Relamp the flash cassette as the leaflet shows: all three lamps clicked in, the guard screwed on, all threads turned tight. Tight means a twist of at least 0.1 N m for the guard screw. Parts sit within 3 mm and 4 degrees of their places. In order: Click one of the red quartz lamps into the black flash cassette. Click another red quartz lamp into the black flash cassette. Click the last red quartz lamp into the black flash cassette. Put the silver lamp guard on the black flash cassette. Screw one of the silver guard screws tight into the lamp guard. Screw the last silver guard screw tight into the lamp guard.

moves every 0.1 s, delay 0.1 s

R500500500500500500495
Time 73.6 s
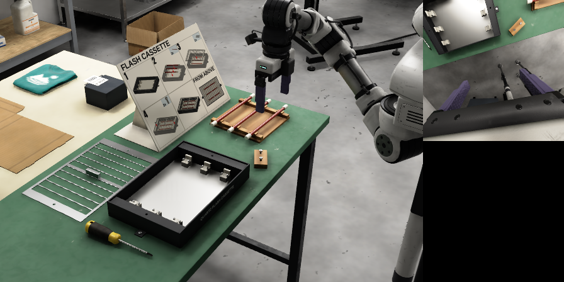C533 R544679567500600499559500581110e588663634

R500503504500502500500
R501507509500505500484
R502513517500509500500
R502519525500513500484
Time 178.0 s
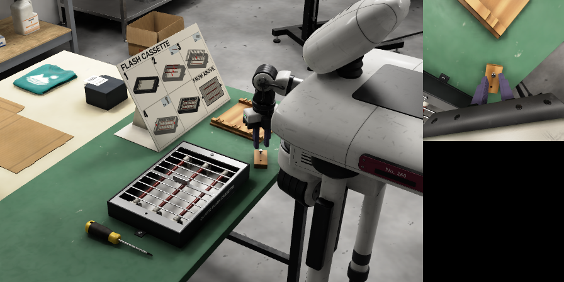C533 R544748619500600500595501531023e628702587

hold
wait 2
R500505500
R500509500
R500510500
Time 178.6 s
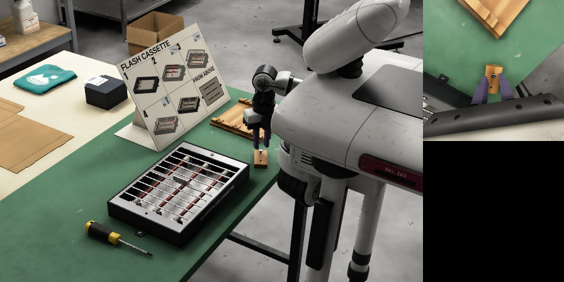C533 R544749619500600500595500531023e628703587

R500508500
R500505500
hold
hold
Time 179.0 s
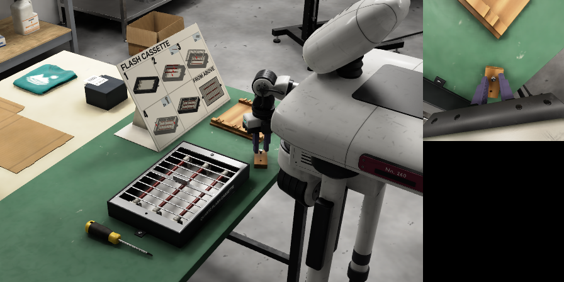C533 R544752619500600500595500531023e628704587

R500500500500500500477
hold
hold
hold
hold
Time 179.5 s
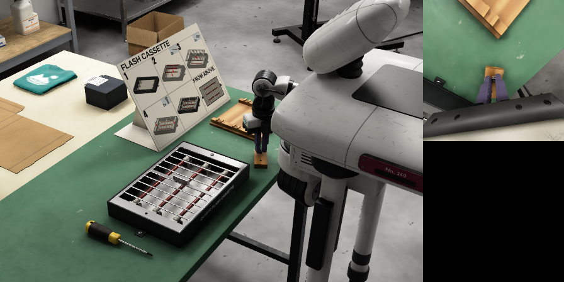C533 R544752619500600500595500531009e628704587

hold
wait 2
R500490500
R500479499
R498467497e497473499
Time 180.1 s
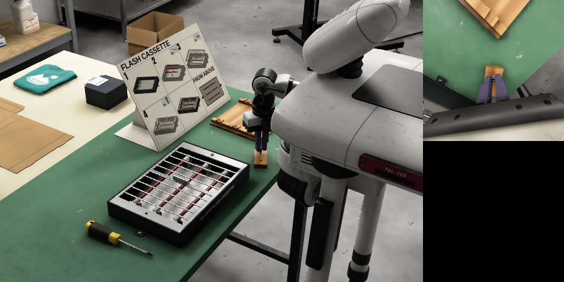C533 R544748619500600500595500531009e628702587

R494461494500499500500e495462498
R486469487500492500500e492471502
R480483480499485500500e489486508
R475494475500482500500
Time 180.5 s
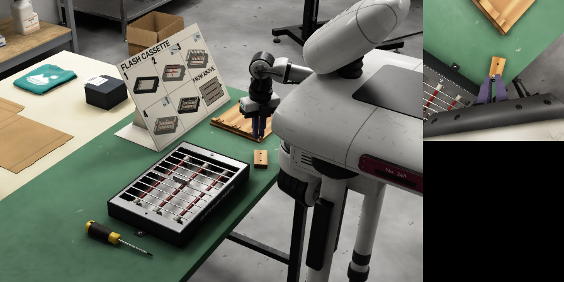C533 R539735614500600500591500542009e624690588

R472498471500481500500
R471500470500481500500
R471501470500481500500
R471501470500481500500
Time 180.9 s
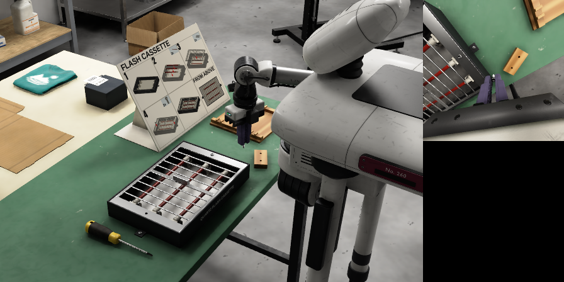C533 R526735601500600500575500566009e615689596

R471500471500481500500
R471500471500482500500
R471500470499482500500
R471500470499481501500e464493515
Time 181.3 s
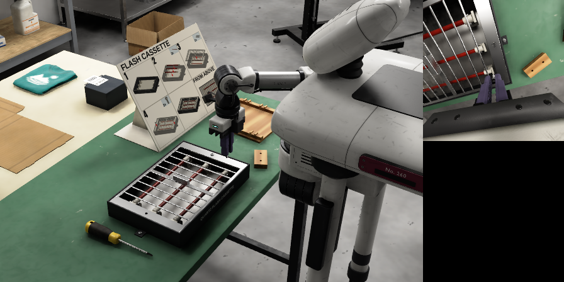C533 R513735588500600500554499584009e601688604

R470500470500481501500e462494515
R469500469500481500500e456495515
R467500467500481500500e451494513
R465500465500482500500
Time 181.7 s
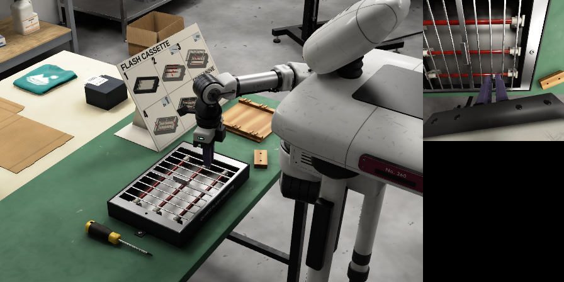C533 R502735576500600501531499595009e588686609

R465500463500482501500
R465500463499481501500
R464500464499481500500e440503501
R464500464500481500500e439504497
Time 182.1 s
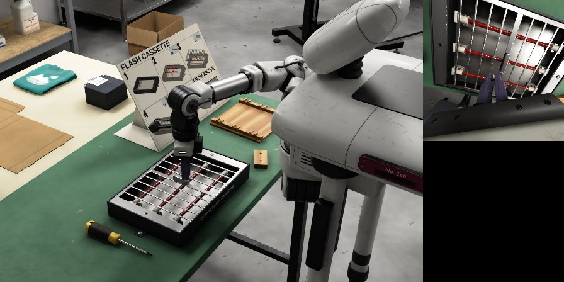C533 R484735559500600500500500600009e556684612

R464500464500481501500
R465501464500482501500
R467504466500482500500
R474507473500483500500
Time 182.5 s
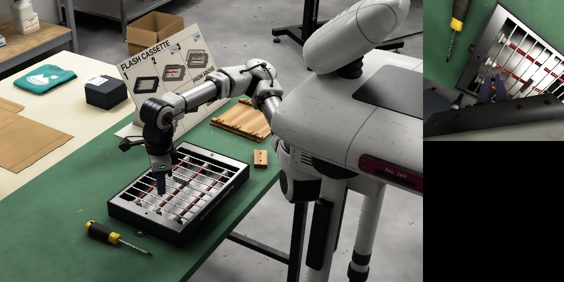C533 R471735545500600500475500597009e537684609

R482509482499485501500
R490508490499489501500
R495506494500493500500
R497503497
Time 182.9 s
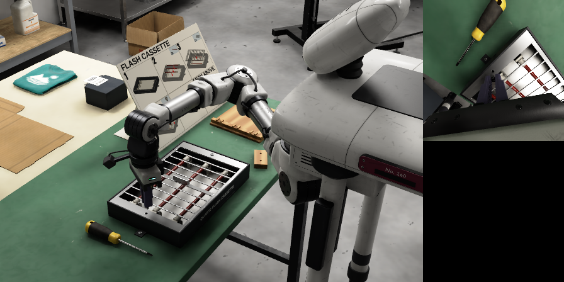C533 R464739538500600500457500590009e525687605

R499501499500499500500
hold
hold
R500503501
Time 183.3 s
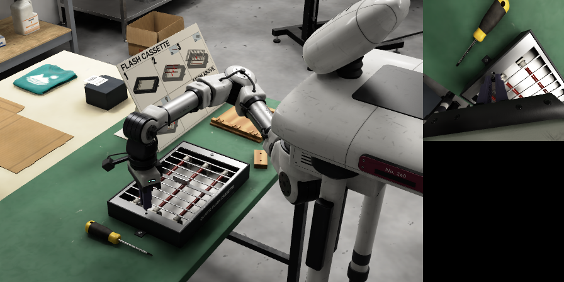C533 R463739537500600500455500589009e523687605

R499507501
R499508501
R500507500
R500507500
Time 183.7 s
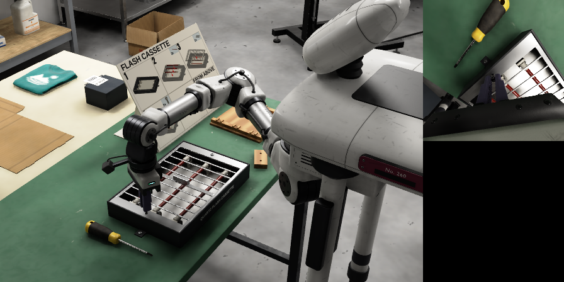C533 R463742537500600500455500589009e523689605

R500507500
R500506500
R500505500
hold
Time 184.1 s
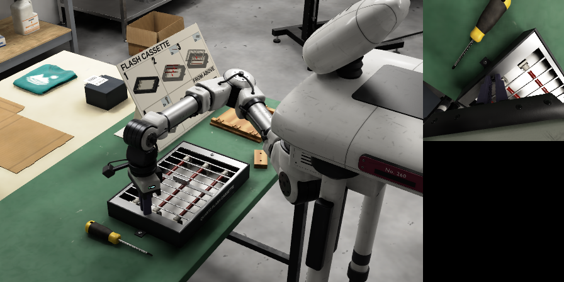C533 R463745537500600499455501589009e523690605

R500501501
hold
hold
R500501501501522500500
R500501501500544500500
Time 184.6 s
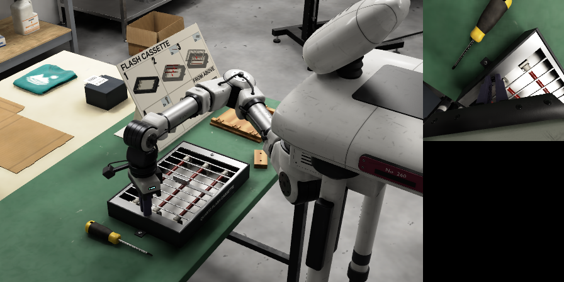C533 R463745537500600500458500591009e523690605

R500501501500552501500
R500501501500553500500
R500501501500554500500
R500501501500554500500
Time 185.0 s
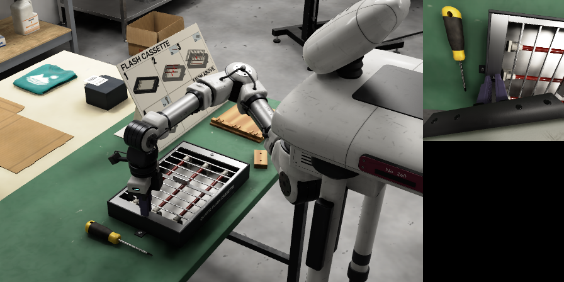C533 R463745537499600500543501590009e525683604

R500501501500554500500e502490498
R500501500500553500500e500499500
R500501500500553500500
R500501500500553500500e499502500
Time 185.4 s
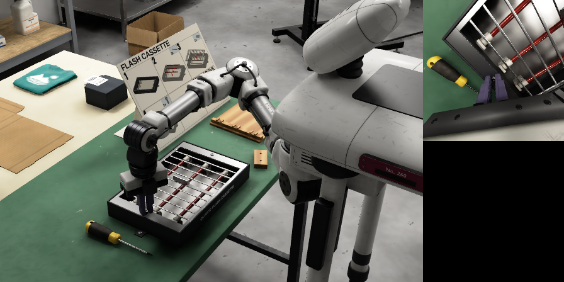C533 R463745537500600500594500533009e525680603

R500501500500553500500e500502501
R500500500499553500500e501499500
R500500500500553500500e500504502
R500500500500553500500
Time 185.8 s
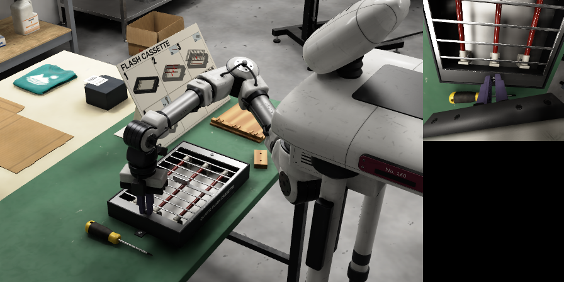C533 R463745537500600500589500455009e525681603

R500500500500553500500e502494499
R500500500500553501500e501501501
R500500500500552501500
R500500500500552500500e500500500
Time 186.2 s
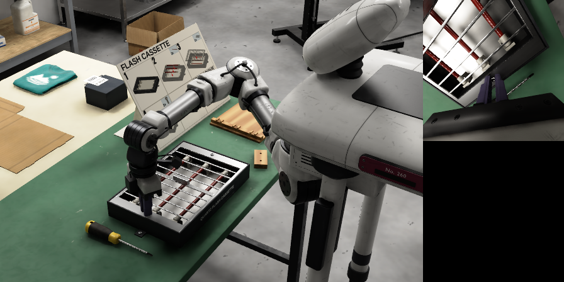C533 R463745537499600500531500405009e526679603

R500500500500553500500e499504501
R500500500500553500500
R500500501500553500500e500502501
R500500501500553500500e500503501
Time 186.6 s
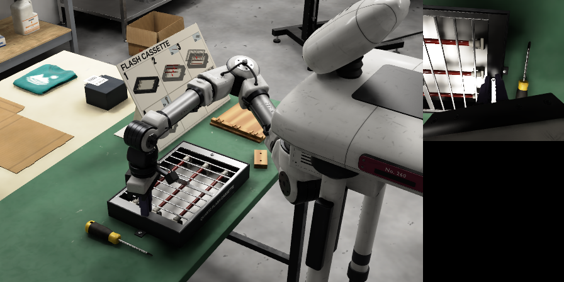C533 R463745537500600500454500411009e525680603

R500500501500553500500e501498500
R500500501500553500500e500502501
R500500501500553500500
R500500501500553500500e502489497
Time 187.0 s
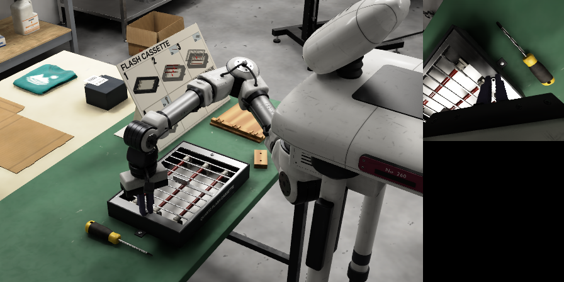C533 R463745537500600500404500471009e525679603

R500500501500553500500e501496499
R500500501500549500510e500502501
R500500501500531500509
hold
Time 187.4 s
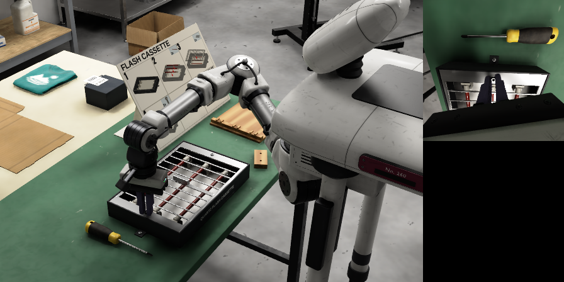C533 R463745537500600499407500536009e526678603

hold
hold
hold
R500500500500496500500
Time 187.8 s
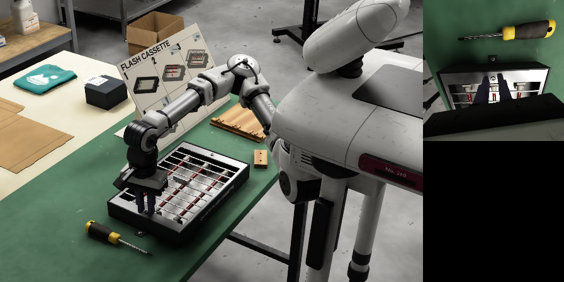C533 R463745538500600500407500537018e526678603

R500500500500478500500
R500500500500457500500e497516504
R500500500500448500500
R500499500500446500500
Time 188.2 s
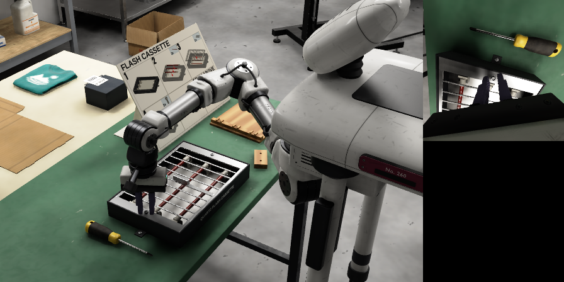C533 R463745538500600499401500485018e525683604

R500499500501446500500
R500500499501446500500
R500500499500446500500e496518503
R500499500500446500500
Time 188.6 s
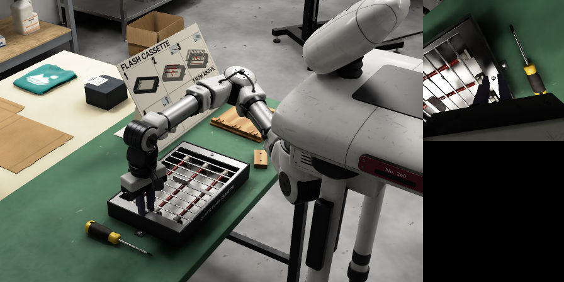C533 R463745537500600500443500418018e523690605

R500500500500446500500
R500500500500446500500
R500500500500446500500
R500500500500446500500
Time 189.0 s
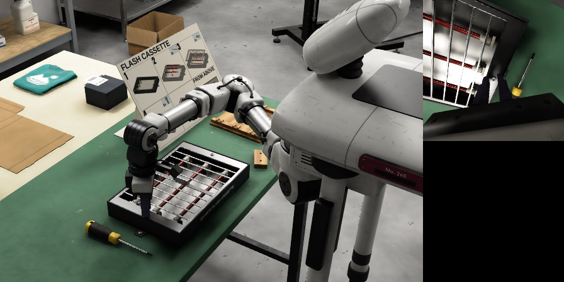C533 R463745537500600499521500402018e522695606

R500500500500446500500
R500500500500446500500
R500500500501446500500e500498500
R500500500501446500500
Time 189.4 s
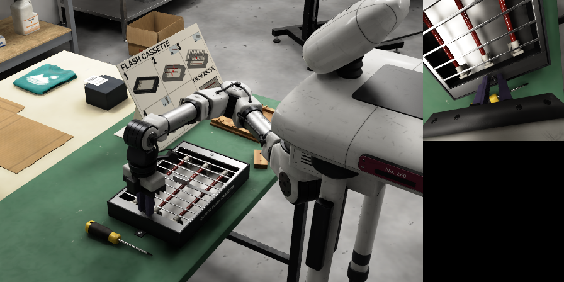C533 R463745537500600499580500439018e521699606

R500500500500446500500
R500500500500446500500
R500500500500446500500e501496500
R500500500500446500500e502488499
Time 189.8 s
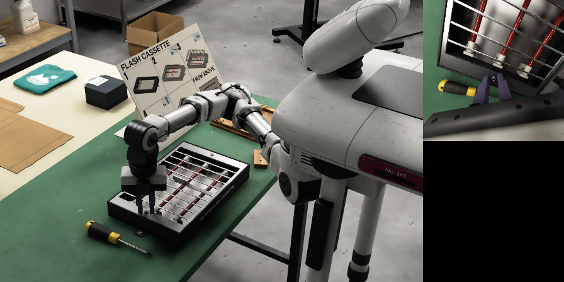C533 R463745537499600500597501526018e521699606

R500500500501446500500
R500501501501446500500
R500500500500445499500e500499500
R500500500500446499500e502492500
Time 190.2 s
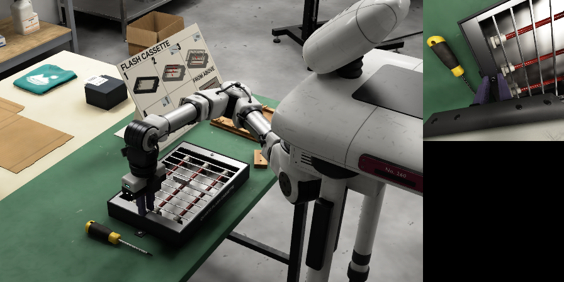C533 R463745537500600500547500588018e521699606

R500500500500446500500
R500500500500446500500
R500500500501446500500
R500500500501450500500
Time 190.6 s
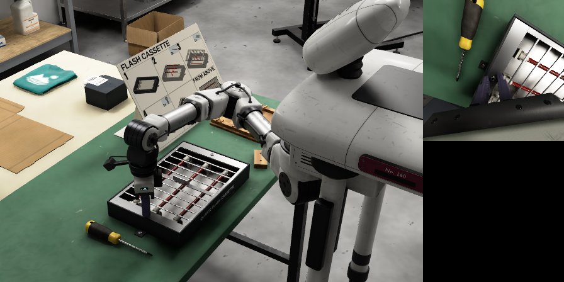C533 R463745537499600500468500595018e521701606

R500500500500468500500
hold
hold
R500500500500500500500
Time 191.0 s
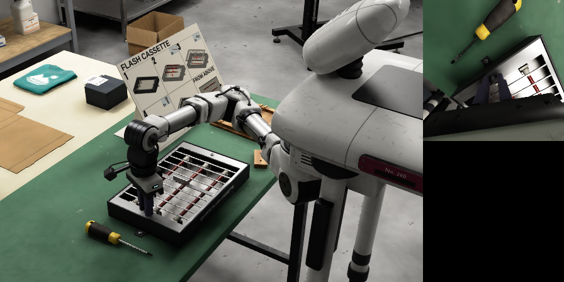C533 R463745537499600500443500582018e521702606

hold
hold
hold
R500500499500500500482
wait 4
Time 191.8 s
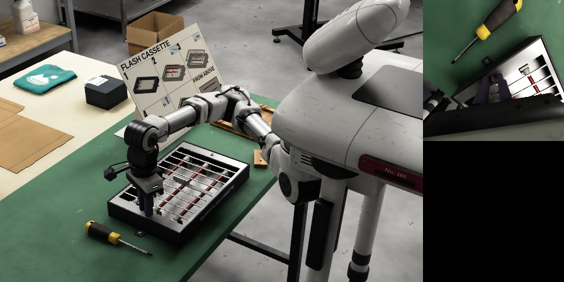C533 R463745537499600500443500582016e520702606

hold
R499500500500504500500
R499500500500523500500
R500500500500543500500
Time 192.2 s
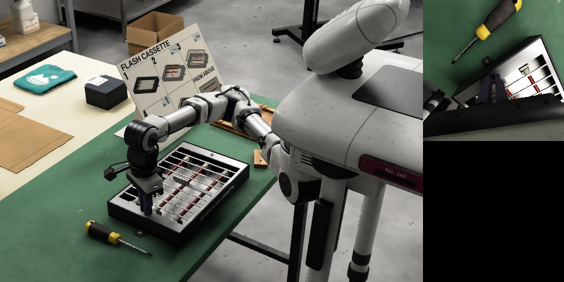C533 R463745537500600500448500586009e520701606

R500500500500552500500
R500500500500554500500
R500500500500554500500
R500500500500554501500
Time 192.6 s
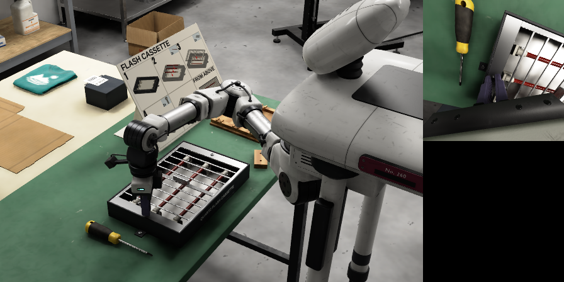C533 R463745537500600500523500597009e522696606

R500500500500554501500
R500500500500554500500
R500500500499554500500
R500500500500553500500e502490499
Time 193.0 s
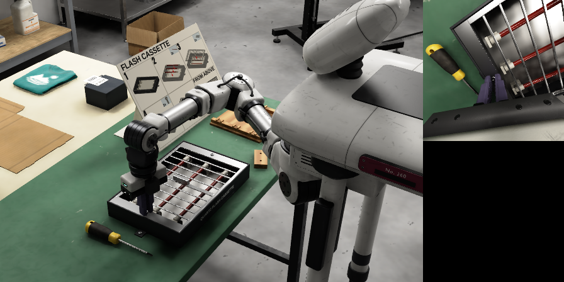C533 R463745537500600500586500550009e523690605

R500500500500553500500
R500500500500554500500
R500500500500554500500
R500500500500554500500
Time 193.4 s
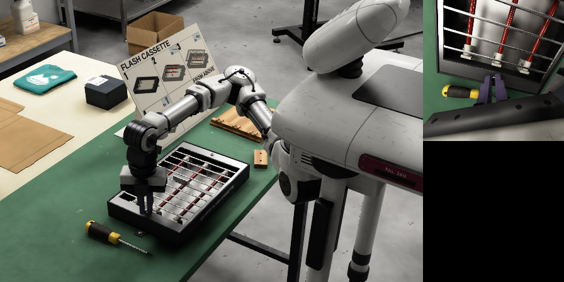C533 R463745537500600500596500473009e524684604

R500500500500554500500
R500500500500554501500e503488497
R500500500500554501500e501501501
R500500500500554500500
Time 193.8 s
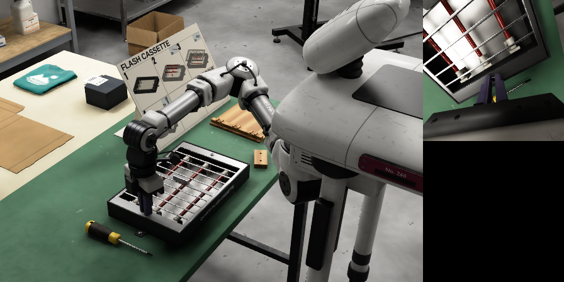C533 R463745537499600500546500411009e525680603

R500500500500554500500e500500500
R500500500500553500500e500503501
R500500500499553500500
R500500500500554500500e500501501
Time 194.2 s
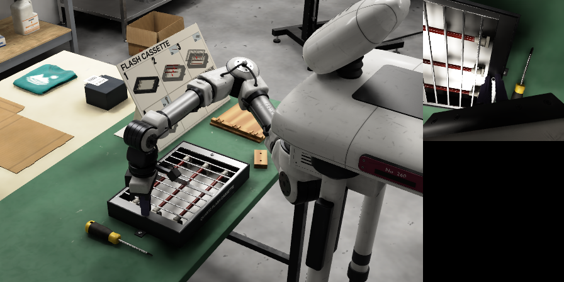C533 R463745537500600500478500403009e525680603

R500500500500554500500e499503501
R500500500500554500500e500498499
R500500500500554500500e500502501
R500500500500554500500
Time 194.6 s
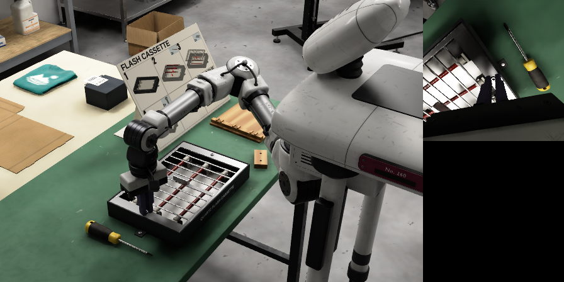C533 R463745537500600500409500458009e525680603

R500500500500554500500e502489497
R500500500500550500510
R500500500500531500509
R500500500500511500500
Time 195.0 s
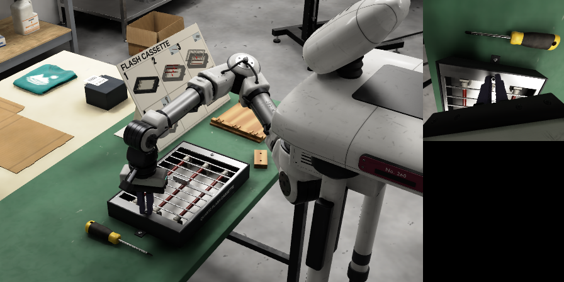C533 R463745537500600500405500531009e526675601

hold
hold
hold
R500500500500497500500
